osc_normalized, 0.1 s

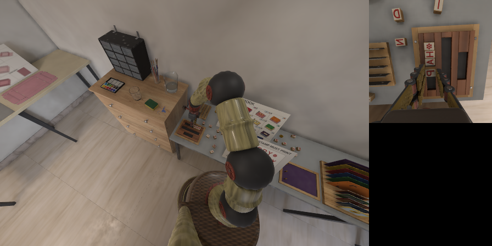R 565 192 69, -1 0 -100, -94 34 0, 25. Base. Camera 46 202 956, 50 6 -86, 12 -99 0

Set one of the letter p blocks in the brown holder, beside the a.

[-0.003, 0.001, -0.013, 0.000, 0.000, 0.000, 0.69, 0.000, 0.000, 0.000]
